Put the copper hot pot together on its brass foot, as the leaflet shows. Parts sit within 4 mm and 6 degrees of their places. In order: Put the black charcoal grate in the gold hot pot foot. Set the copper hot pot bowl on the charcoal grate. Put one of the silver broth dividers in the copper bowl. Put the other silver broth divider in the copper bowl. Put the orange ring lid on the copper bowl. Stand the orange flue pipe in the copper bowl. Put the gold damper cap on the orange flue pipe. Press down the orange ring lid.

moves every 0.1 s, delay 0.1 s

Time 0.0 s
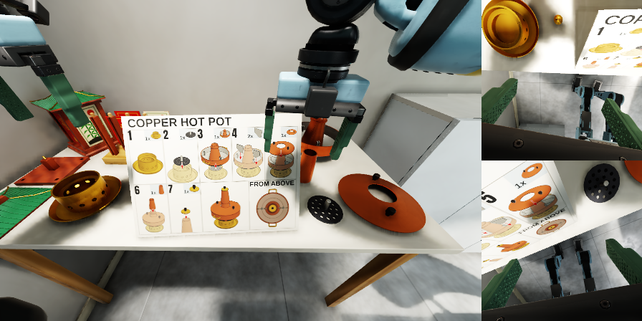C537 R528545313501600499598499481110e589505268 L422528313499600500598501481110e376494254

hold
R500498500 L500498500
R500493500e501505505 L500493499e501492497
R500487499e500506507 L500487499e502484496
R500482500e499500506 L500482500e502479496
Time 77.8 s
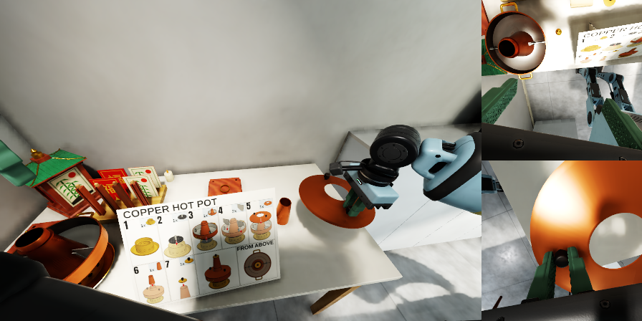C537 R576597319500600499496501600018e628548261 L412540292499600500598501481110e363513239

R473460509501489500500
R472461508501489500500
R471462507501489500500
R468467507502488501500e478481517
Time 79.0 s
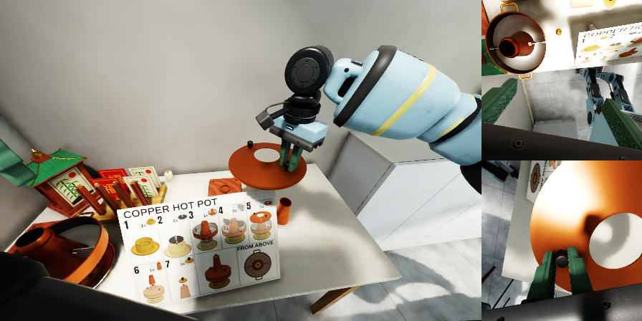C537 R528567330501600499435501576018e591531287 L412540292499600500598501481110e363513239

R485497504501494500500
R494498502
R498498500502499501500
R500498500502500502500
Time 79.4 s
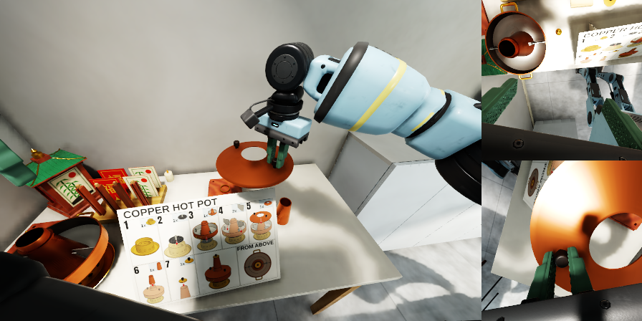C537 R522567331501600500429501570018e584530289 L412540292499600500598501481110e363513239

hold
hold
B500501505
B500503514
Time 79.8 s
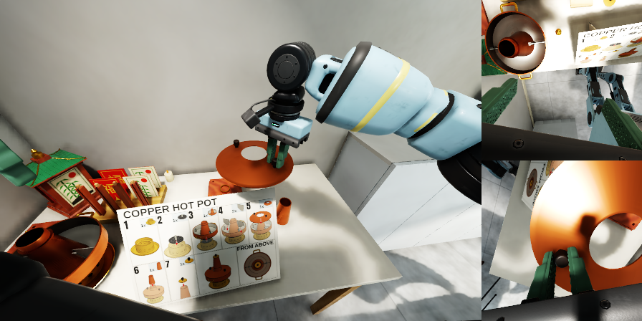C537 R522567331500600500429500570018e584530289 L412540292499600500598501481110e363513240

B501506525
B501508534
B501509543
B501511551
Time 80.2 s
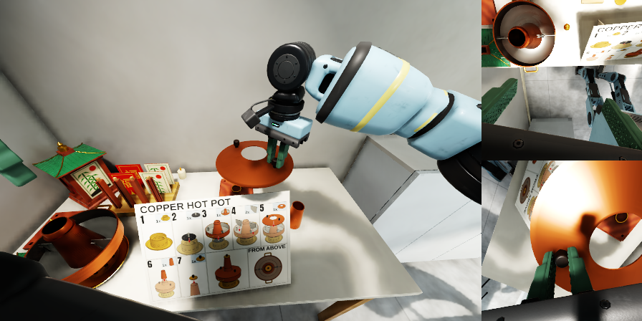C537 R522567331500600500429500570018e586530287 L412540292499600500598501481110e363513241

B502513559
B502514565
B501516570
B501517574
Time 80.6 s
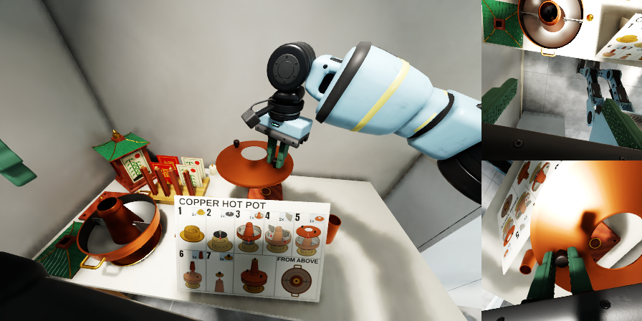C537 R522567331500600500429500570018e587530286 L412540292499600500598501481110e364513243

B501517577
B501517578
B502517578
B502517577
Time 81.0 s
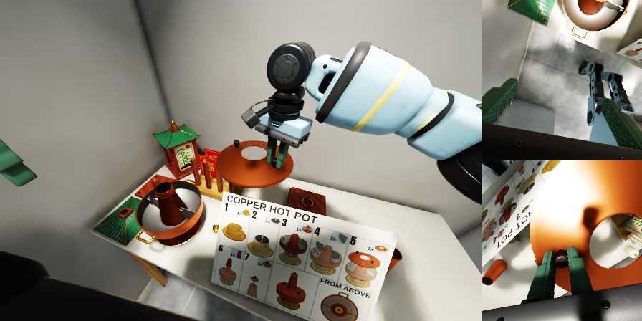C537 R522567331500600500429500570018e587530286 L412540292500600500598501481110e364513243

B501517575
B501516571
B501514566
B501513560
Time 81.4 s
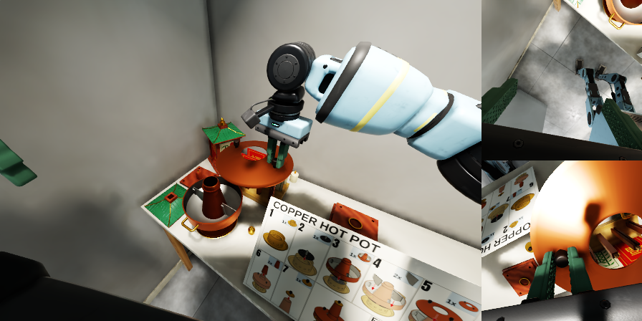C537 R522567331501600500429500570018e587530286 L412540292500600500598500481110e364513243

B501512553
B502510545
B501508536
B501506527
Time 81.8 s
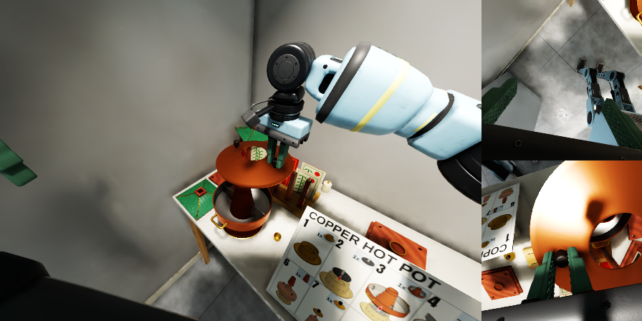C537 R522567331501600500429500570018e585530288 L412540292500600500598500481110e363513239

B501503517
B500501507
hold
hold
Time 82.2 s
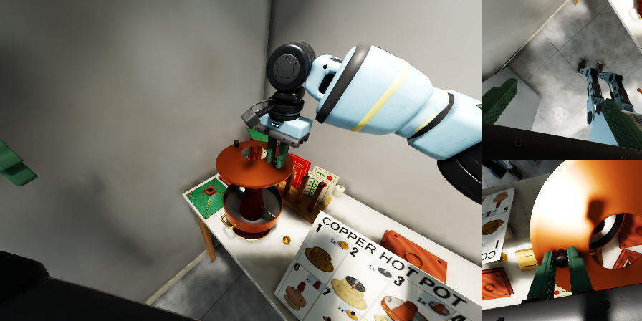C537 R522567331500600500429500570018e584530289 L412540292499600500598501481110e363513239

hold
hold
R500504500
R500510500501500501500
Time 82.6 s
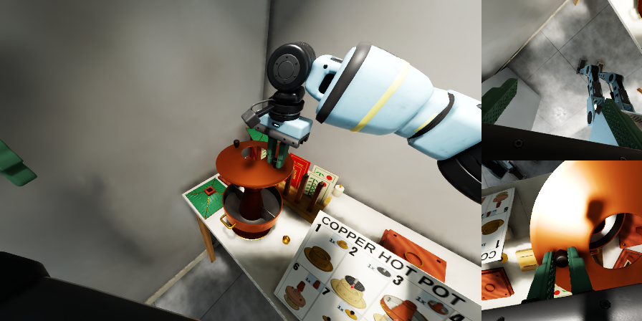C537 R522567331500600500429500570018e584530289 L412540292499600500598501481110e363513239

R501519501502500502500
R501527502
R501535502502500502500
R500538503502501502500
